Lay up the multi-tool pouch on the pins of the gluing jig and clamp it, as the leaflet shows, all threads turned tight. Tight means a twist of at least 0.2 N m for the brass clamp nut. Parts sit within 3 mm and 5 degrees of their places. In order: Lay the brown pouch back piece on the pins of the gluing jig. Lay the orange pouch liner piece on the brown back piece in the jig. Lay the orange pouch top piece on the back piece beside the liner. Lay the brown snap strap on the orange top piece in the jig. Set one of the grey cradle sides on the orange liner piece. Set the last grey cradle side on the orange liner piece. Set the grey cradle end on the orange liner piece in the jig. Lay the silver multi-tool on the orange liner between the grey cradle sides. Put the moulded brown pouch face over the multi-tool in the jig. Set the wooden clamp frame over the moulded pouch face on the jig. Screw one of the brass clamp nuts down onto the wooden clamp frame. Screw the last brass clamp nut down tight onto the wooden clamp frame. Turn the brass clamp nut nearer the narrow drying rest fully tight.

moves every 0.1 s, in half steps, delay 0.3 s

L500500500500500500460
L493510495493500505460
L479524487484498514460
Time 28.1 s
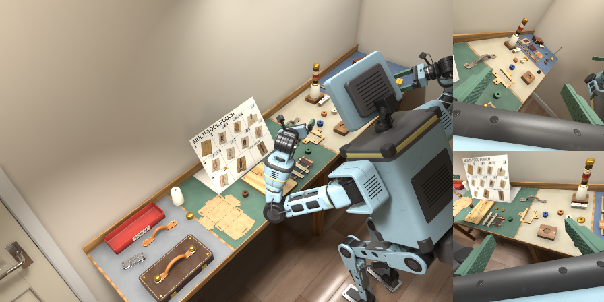C543 R665769624416548526530500595110e748802641 L553776577539528587589463472110e519833510

L461544477471496523460
L442564468460492531460e479450431
L430574461451484534473e477428392
L425576456448476532500e484420389
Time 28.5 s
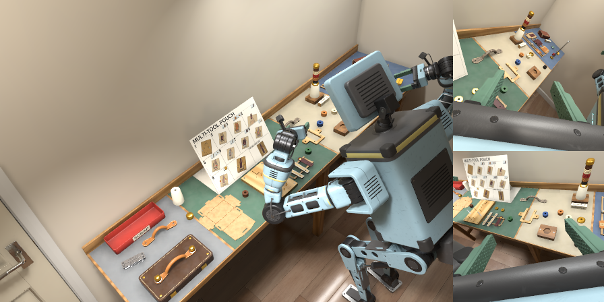C543 R665769624416548526530500595110e748802641 L550780575536538585591467476067e518832507

L425574454448472526500e494418404
L425572456451468520500e500432421
L427568456456464515500e505444448
L435562457461462509500e504464468
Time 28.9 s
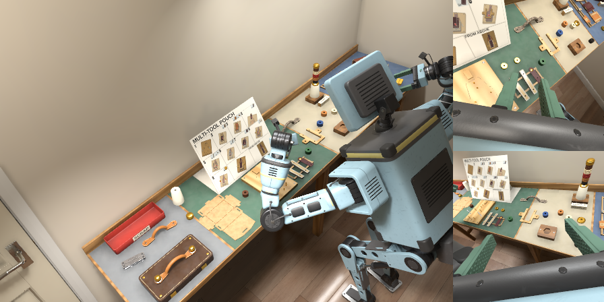C543 R665769624416547526530500595110e748803641 L533798566510576564599487501033e513814483

L448550465469468504500e503480480
L465536477480478501500e502486486
L481520488488486500500e501488494
L493506495
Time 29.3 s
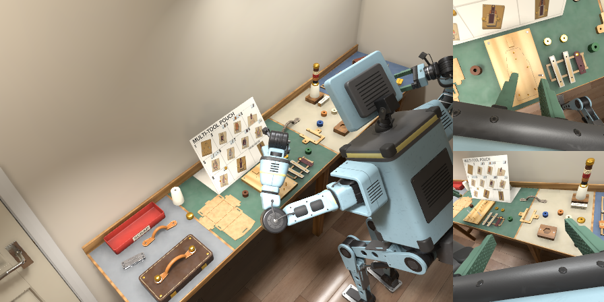C543 R665769624416548526530500595110e748802640 L519812557490592539596498528033e514805474

hold
hold
R500500500498498502472
R496498503491492511500
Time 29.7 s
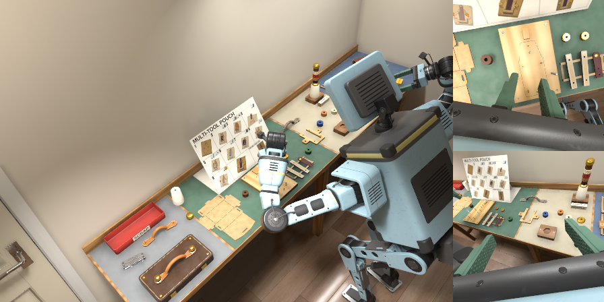C543 R665769624416548526530500595110e748802640 L517814555488594533594500534033e514804473

R491496507481486522500
R484494516465478534500
R477488523452470542500
R468486532444468545500
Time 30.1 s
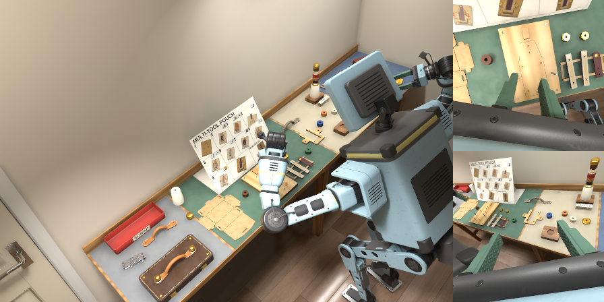C543 R665768624413544521526506596082e746805642 L517814555488594533594500534033e514804473

R459486535438466541500
R440486531438462530500e420578496
R421484522441458521500e423550504
R406482506450460510500e432516516
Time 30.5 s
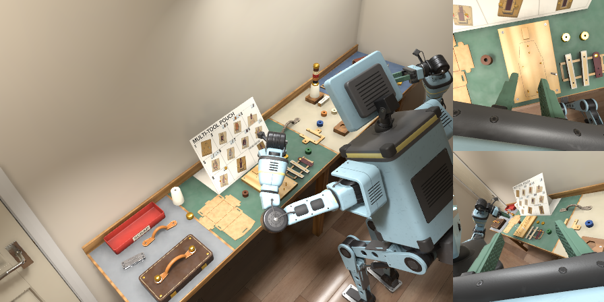C543 R659766630402516489497546589082e729829646 L517814556488594533594500534033e514804473

R403482490462462497500e436490526
R405480474473466489500e435468536
R406482464482470484500e431456538
R409484454491476479500e431446536
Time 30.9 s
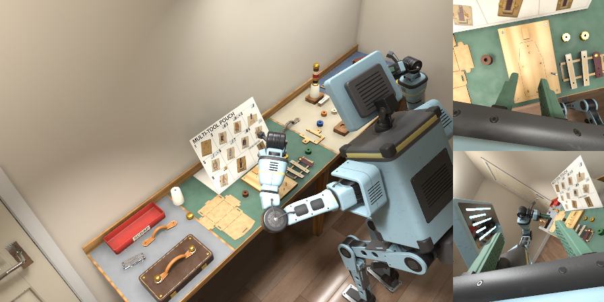C543 R641763633410493457467575558082e713840647 L517814556488594533594500534033e514804473

R412488445497480475500e427440533
R417494439503482474500
R419500435507484473500
R422506434512490469500
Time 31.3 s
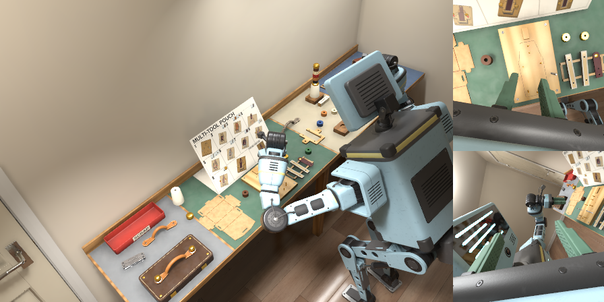C543 R618758623422499437467586539082e693828657 L517814556488594533594500534033e514804473

R424516432514492468500
R428526432518496466500
R430538435523500465500
R431550441527504463500
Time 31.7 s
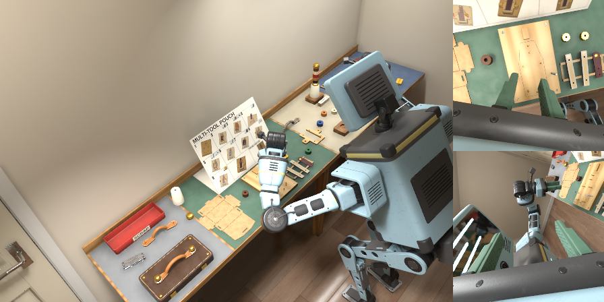C543 R600760608432520430483589542082e677813660 L517814556488594533594500534033e514804474

R434562451529508461500
R438574464533514462500
R442584479537518462500
R447594501539522463500
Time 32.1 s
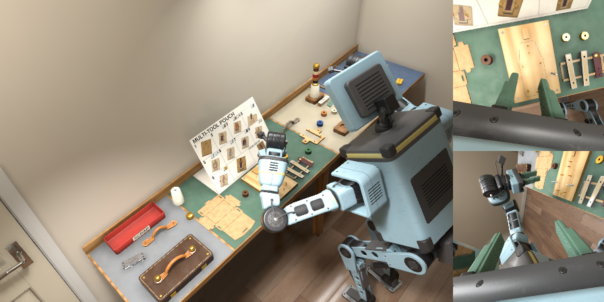C543 R585770595441551437508581558082e662798658 L517814556488594533594500534033e514804473

R455598522541526463500
R466596546542530467500
R476590565544532469500
R487580583544534473500
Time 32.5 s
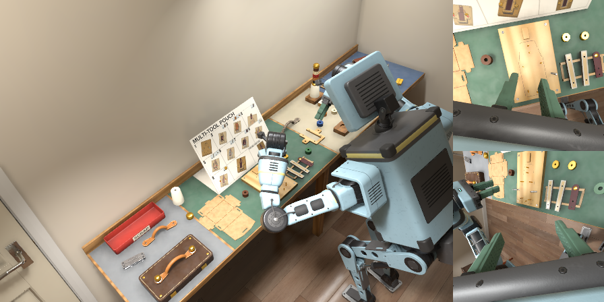C543 R574788593451577460534559573082e653790654 L517814555488594533594500534033e514804473

R496566594541534477500
R504552595537530480500
R509538590532526484500
R511524570524522489500
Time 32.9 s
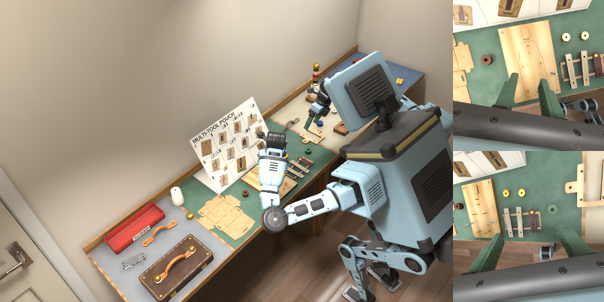C543 R569808610467594503565520573082e648782650 L517814556488594533594500534033e514804473

R510512548515514494500
R505504525508506497500
hold
hold
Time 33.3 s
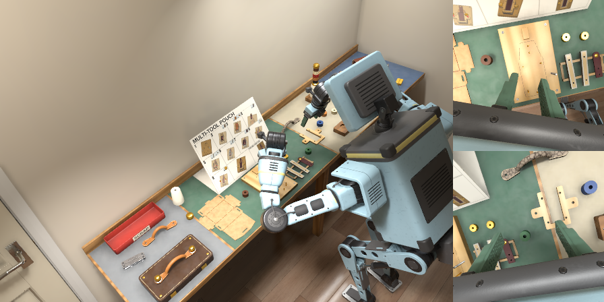C543 R571814625478594525577501564082e649780650 L517814556488594533594500534033e514804473

hold
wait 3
R500496500e500500500 L500496500e500498500
R500482498e498492498 L500482500e499494504
R500466498e499480496 L500466500502500500500e501484508
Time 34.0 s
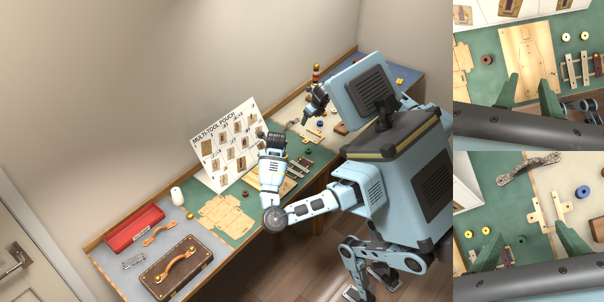C543 R571814626479594527577500564082e649780650 L517814556488594533594500534033e514804473

R500452500502500502500e501468494 L502454500e500474512
R500448500e501462494 L502448500e498470516
R500454500500500500500e501464494 L500454500e498470512
R500464500e501470494 L500464500e501472506
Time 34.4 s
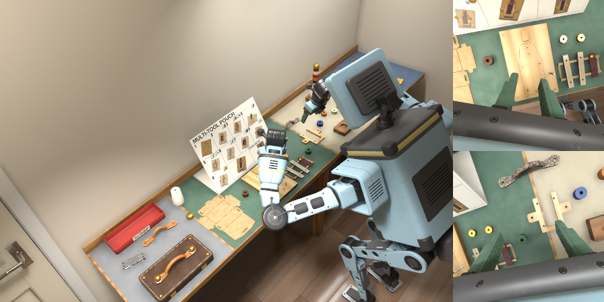C543 R571809626478594527577500564082e648778649 L517809555488593534594500534033e514802474

R500464500e501468494 L500464500e501470504
R500464500e501468494 L500464500e501468504
R500470500e502472496 L500470500e502472502
R500474500e502474496 L500474500e504474502
